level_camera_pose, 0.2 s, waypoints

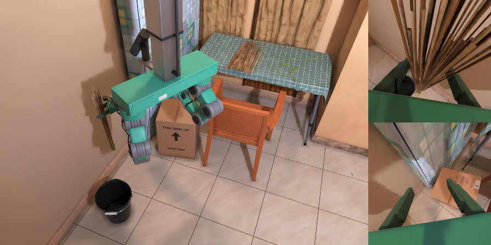R -185 1318 1856, -29 71 64, 91 0 42, 79. L -560 1259 1425, -83 55 -3, -4 0 100, 80. Base. Camera 2217, -1 69 73, 100 1 0
R454830714471571564591500542079 L360815606417555497496500600080 B500500500

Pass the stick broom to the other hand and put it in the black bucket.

L360827599418556489487501599071
